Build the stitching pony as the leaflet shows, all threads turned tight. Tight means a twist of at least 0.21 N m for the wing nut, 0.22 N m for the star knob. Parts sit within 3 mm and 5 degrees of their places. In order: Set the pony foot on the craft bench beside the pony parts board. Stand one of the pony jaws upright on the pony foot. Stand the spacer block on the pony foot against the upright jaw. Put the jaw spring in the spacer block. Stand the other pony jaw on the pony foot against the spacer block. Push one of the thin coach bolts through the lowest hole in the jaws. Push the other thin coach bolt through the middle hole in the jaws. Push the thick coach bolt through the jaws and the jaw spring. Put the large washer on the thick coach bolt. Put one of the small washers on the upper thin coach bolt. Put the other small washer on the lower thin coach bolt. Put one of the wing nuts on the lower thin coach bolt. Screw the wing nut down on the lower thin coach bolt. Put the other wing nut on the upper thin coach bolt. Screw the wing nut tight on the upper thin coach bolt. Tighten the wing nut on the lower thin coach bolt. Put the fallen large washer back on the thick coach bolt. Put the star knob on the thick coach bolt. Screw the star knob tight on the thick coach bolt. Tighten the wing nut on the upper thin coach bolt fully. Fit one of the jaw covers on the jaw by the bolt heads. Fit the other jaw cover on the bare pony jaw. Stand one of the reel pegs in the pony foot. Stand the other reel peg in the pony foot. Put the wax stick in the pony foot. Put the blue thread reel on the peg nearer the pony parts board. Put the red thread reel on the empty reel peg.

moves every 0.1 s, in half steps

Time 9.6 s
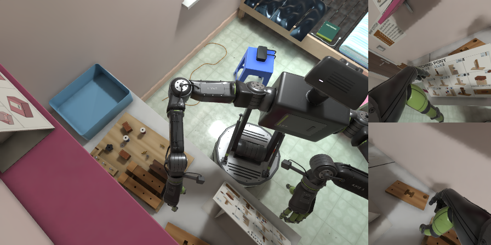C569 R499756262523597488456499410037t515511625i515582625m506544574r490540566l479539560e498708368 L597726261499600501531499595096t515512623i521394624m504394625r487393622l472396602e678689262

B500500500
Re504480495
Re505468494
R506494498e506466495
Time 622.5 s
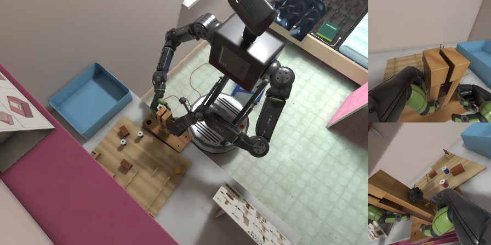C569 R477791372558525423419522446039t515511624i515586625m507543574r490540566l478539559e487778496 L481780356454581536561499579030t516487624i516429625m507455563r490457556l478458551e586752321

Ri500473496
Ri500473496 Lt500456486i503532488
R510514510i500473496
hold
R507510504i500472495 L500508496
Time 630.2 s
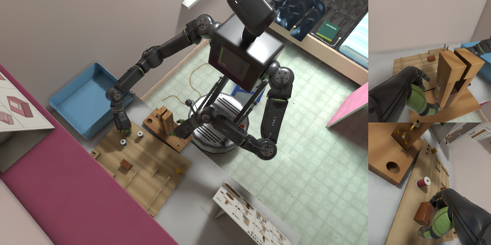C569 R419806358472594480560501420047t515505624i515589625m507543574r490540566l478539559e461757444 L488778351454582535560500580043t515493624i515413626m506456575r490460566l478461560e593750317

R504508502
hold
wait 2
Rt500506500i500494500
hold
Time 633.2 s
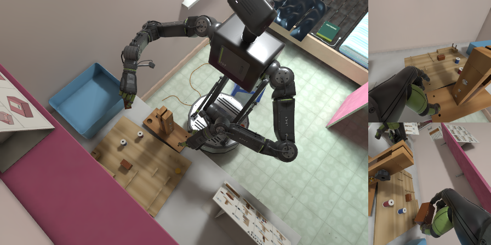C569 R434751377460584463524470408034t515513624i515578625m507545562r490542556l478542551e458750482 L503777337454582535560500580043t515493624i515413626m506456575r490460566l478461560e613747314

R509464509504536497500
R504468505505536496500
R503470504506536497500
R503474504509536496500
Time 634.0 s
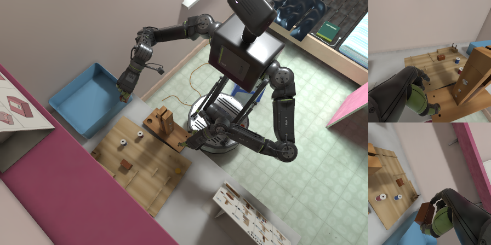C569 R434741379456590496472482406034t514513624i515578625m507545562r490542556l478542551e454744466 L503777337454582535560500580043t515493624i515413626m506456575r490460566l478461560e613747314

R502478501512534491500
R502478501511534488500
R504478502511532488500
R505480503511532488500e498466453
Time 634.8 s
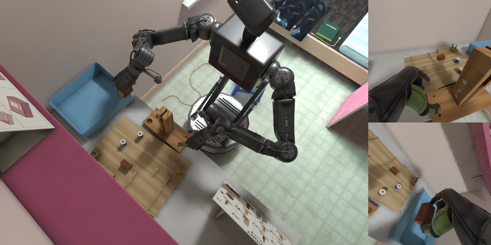C569 R435734381473594523435500424034t514513624i515578625m507545562r490542556l478542551e452731449 L503777337454582535560500580043t515493624i515413626m506456575r490460566l478461560e613747314

hold
hold
B499503500
B496513500
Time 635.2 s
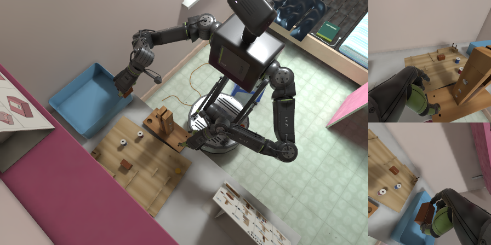C569 R436734381474594523435501424034t514513624i515578625m507545562r490542556l478542551e452731449 L503777337454582535560500580043t515493624i515413626m506456575r490460566l478461560e613747314

B492526500
B488538500
B485549501
B483555501
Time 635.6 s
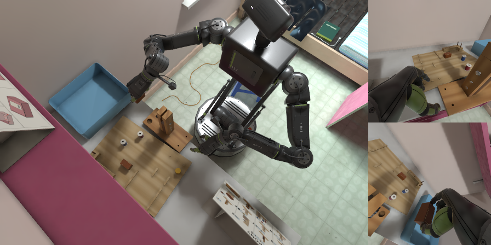C569 R453734372473594523436500423034t514513624i515578625m507545562r490542556l478542551e466731441 L521777329454582535560500580043t515493624i515413626m506456575r490460566l478461560e629746307

B482558501
B482557501
B483553500
B486546500
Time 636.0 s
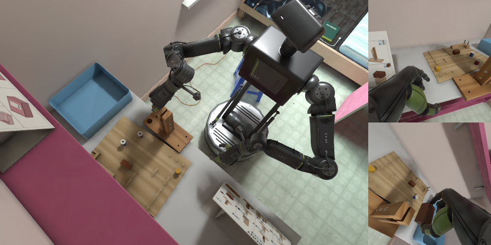C569 R477734361473593523436500423034t514513624i515578625m507545562r490542556l478542551e490731431 L544777318454581535560500580043t515493624i515413626m506456575r490460566l478461560e651747296

B489535501
B493523501
hold
hold
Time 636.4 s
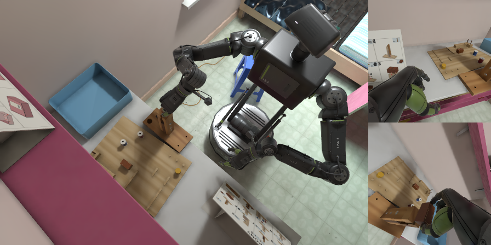C569 R485734357473593523436500423034t514513624i515578625m507545562r490542556l478542551e500731426 L552777314454581535560500580043t515493624i515413626m506456575r490460566l478461560e661747292

hold
hold
hold
R510494499500500500500
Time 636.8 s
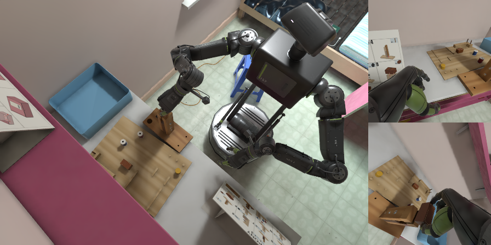C569 R483734358473594523436500423034t514513624i515578625m507545562r490542556l478542551e499731426 L551777315454582535560500580043t515493624i515413626m507456575r490460566l478461560e661747292

hold
hold
hold
hold
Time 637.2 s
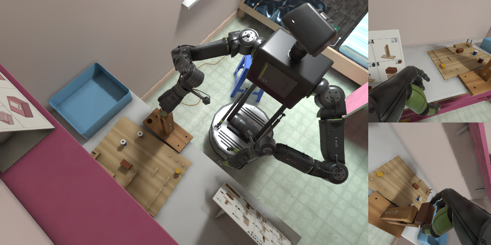C569 R483734358474594523436501423034t514513624i515578625m507545562r490542556l478542551e499731426 L551777315454582535560500580043t515493624i515413626m506456575r490460566l478461560e662747292

R523494512497504501500e497486510
R546490520496510503500e493470521
R552484521495516502500e493454517
R541484513495520502500e493436517
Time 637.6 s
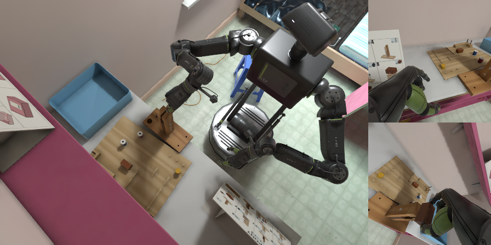C569 R492732361474594522429497429034t514513624i515578625m507545562r490542556l478542551e498725429 L551777315454582535560500580043t515493624i515413626m506456575r490460566l478461560e662747292

R495494493495518502500e497438514 Le498498499
R451506473e500462509
R446528478502492496500e499496515
R467540494506480497500
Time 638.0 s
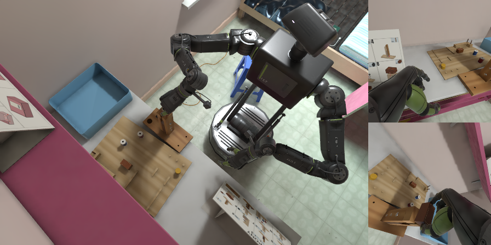C569 R484736357475594523428498431034t514513624i515578625m507545562r490542556l478542551e498717432 L551778314454582535560500580043t515493624i515413626m506456575r490460566l478461560e661746292

R488540505505478498500
R502532508504482497500
R505516507503490499500
hold
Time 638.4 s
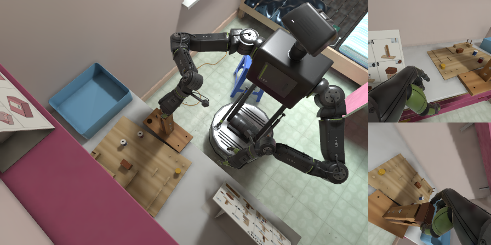C569 R483742359474594523436501423034t514513624i515578625m507545562r490542556l478542551e498720437 L551777315454582535560500580043t515493624i515413626m506456575r490460566l478461560e662746292

hold
hold
R500504496
R498510492
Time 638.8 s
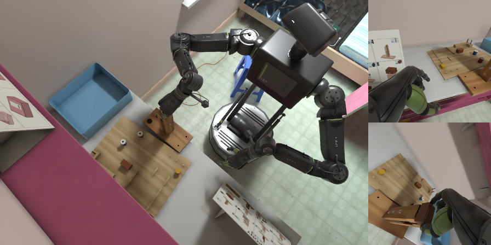C569 R483743358474594523436501423034t514513624i515578625m507545562r490542556l478542551e498721437 L551777315454582535560500580043t515493624i515413626m506456575r490460566l478461560e661746292

R498508495
hold
hold
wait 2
R502502501
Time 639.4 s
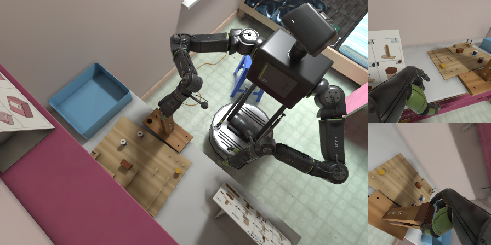C569 R483744357474594523436501423034t514513624i515578625m507545562r490542556l478542551e498721436 L551777315454582535560500580043t515493624i515413626m506456575r490460566l478461560e661746292

R503508504
R503510504
R502508501
R502504501
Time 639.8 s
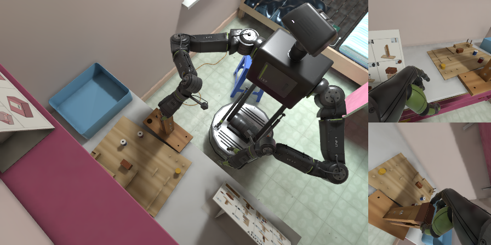C569 R483746358474594523436501423034t514513624i515578625m507545562r490542556l478542551e498722437 L551777315454582535560500580043t515493624i515413626m506456575r490460566l478461560e661746292

hold
hold
Rt502518498r500501500
R502498501
R502508501
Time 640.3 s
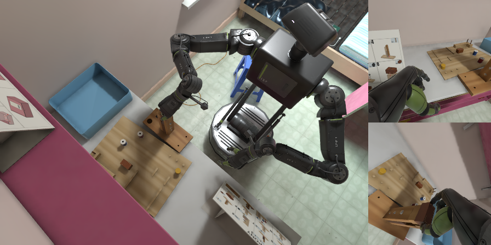C569 R483746358474594523436501423034t515513624i515578625m507545562r490543556l478542551e498722437 L551777315454582535560500580043t515493624i515413626m506456575r490460566l478461560e661746292

R502520501
R504524502
R504522502
R502514501
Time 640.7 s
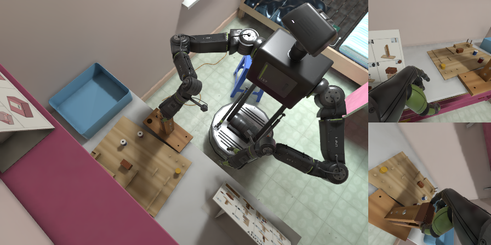C569 R483751358474594523436501423034t515513624i515578625m507545562r490543556l478542551e498725438 L551777315454582535560500580043t515493624i515413626m506456575r490460566l478461560e661746292

R502508501
hold
hold
Rt500514498i501486498 Lt500503500i500497500
Rt500505500i500495500
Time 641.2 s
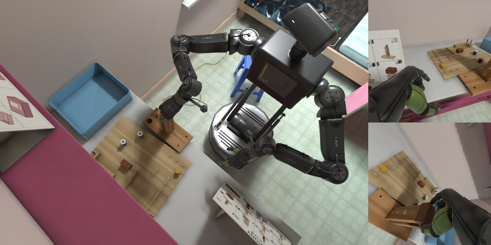C569 R483753358474594523436501423034t515513624i515578625m507545562r490543556l478542551e498725438 L551777315454582535560500580045t515494624i515412626m506456575r490460566l478461560e661746292

Rt500499500i500501500
Rt500497500i500503500
Rt500495500i500505500
Rt500492500i500509500m500499505r500498503l500498504
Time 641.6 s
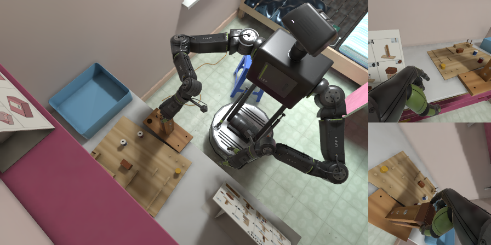C569 R483753358474594523436501423040t515509624i514583626m507545562r490543556l478542551e498725438 L551777315454582535560500580047t515496624i515411626m506456575r490460566l478461560e661746292

R502498501t500494500m500498507r500497504l500499503
Rt500497500i500504500m500499508r500499505l501498506
R502498501m500500506r500499503l500500503 L504494500498500499500
Rt500501500m500500505l500500503 L522476498489502499500
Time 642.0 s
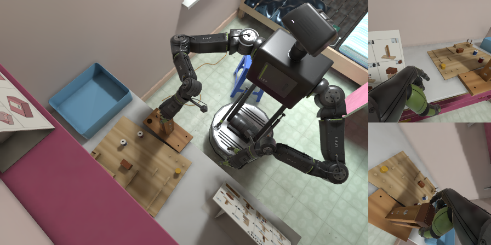C569 R483753358474594523436501423047t515504624i514589626m507544571r490541561l478540556e498725438 L552777315454582534560501580047t515496624i515411626m506456575r490460566l478461560e661746292

R502494501r500500502l500500502 L538452493480506498500
R504468502r500500502 L544430481472508496500
R504442502r500500502 L541416470466510495500
R502434501r500500502l500500501 L537410461466510495500
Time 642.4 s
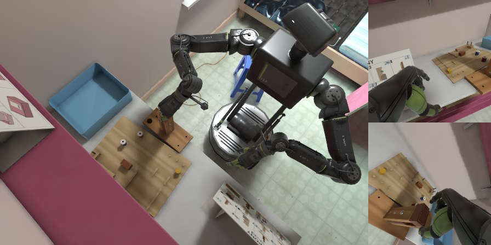C569 R483745358474594523436501423046t515505624i514589626m507543574r490540564l478540558e498723437 L561761309458589517565517574047t515496624i515410626m506456575r490460566l478461560e668737290

R502442501r500500502 L531410455467510494500
R502464501r500500502 L528410452467508494500
Rl501499501 L526414453469508494500e526448498
L521432461472508496500
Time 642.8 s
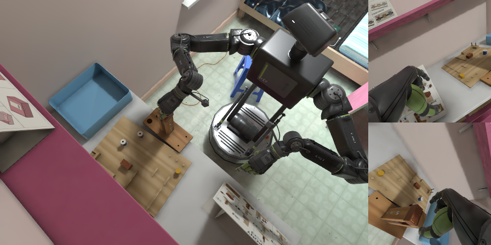C569 R483739358474594523436501423046t515505624i514589626m507543574r490540566l479539559e498720435 L567743298462592498570530564047t515496624i515410626m506456575r490460566l478461560e673726289

L514452474479506497500
L508474486488504498500
hold
L502498501
hold
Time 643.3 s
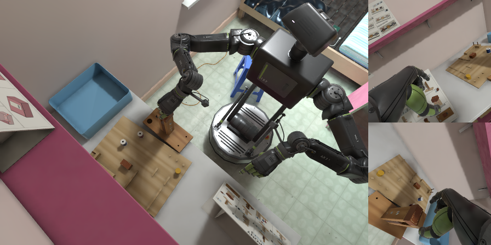C569 R483739358474594523436501423046t515505624i514589626m507543574r490540566l479539560e498720435 L568739295463593492573534560047t515496624i515410626m506456575r490460566l478461560e675723289

hold
hold
L501498503
hold
hold
L501498503
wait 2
B502498497
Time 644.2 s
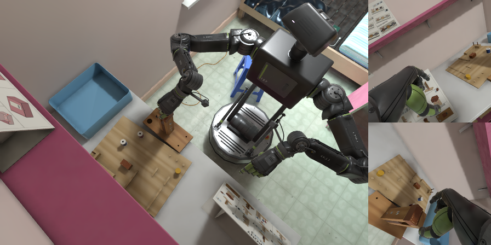C569 R483739358474594523436501423046t515505624i514589626m507543574r490540566l479539560e498720435 L568739295463592492572534560047t515496624i515410626m506456575r490460566l478461560e675723289

B508491488
B517481475
R489502503 B526471462
B533463451
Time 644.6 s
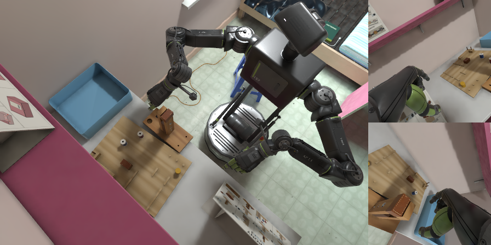C569 R467738370476594525429501429046t515505624i514589626m507543574r490540566l479539560e490720444 L547738300462592495577535553047t515496624i515410626m506456575r490460566l478461560e656723286

B537457443
B540454439
B541453438
L508496502 B539454439
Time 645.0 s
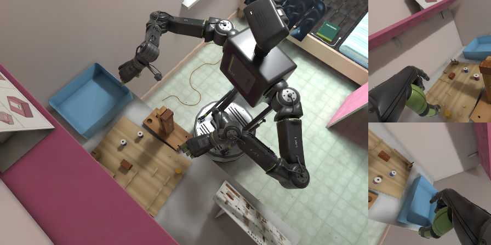C569 R434739401481594529417501444046t515505624i514589626m507543574r490540566l479539560e472720469 L500739318462593502586534538047t515496624i515410626m506456575r490460566l478461560e608723283

B536458444
B532464452
B525472463
B516481475
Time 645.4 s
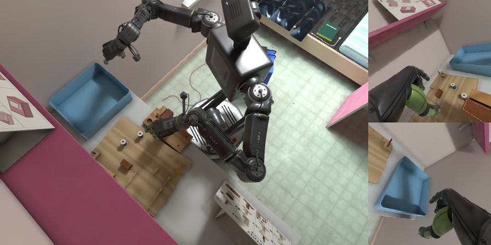C569 R415740428486594531411501455046t515505624i514589626m507543574r490540566l479539560e461720492 L469739337463593507590534526047t515496624i515410626m506456575r490460566l478461560e569723288

B508491488
hold
hold
R502498498500500500500
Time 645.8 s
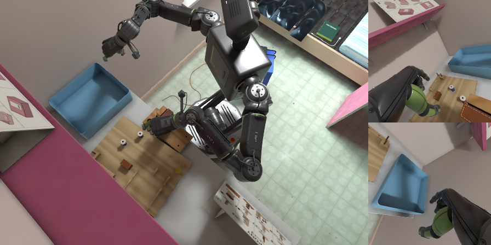C569 R416738429485594532410501456046t515505624i514589626m507543574r490540566l479539560e460720495 L469738337462592508590535526047t515496624i515410626m506456575r490460566l478461560e564723289

hold
hold
hold
hold
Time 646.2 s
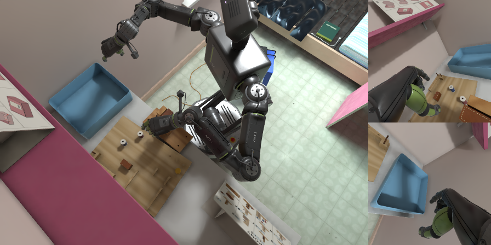C569 R415739430486594531410501456046t515505624i514589626m507543574r490540566l479539560e460720495 L467739338463593508591534525047t515496624i515410626m506456575r490460566l478461560e563723289

hold
hold
L486520495496508496500
L467542487491518491500
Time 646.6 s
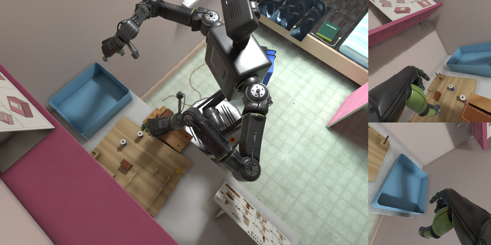C569 R415739430486594531410501456046t515505624i514589626m507543574r490540566l479539560e460720495 L465742337465594507592533521047t515496624i515410626m506456575r490460566l478461560e563723289

L455558480487524489500
L452564472485526487500
L449564466483528487500
L447566462481528488500
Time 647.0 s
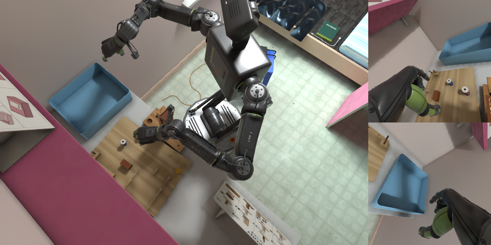C569 R415739430486594531410501456046t515505624i514589626m507543574r490540566l479539560e460720495 L454756330476597502597524498047t515496624i515410626m506456575r490460566l478461560e557727291

L445566461479528490500
L441564463479526490500
L437564465479526492500
L435564465479528492500e439510529
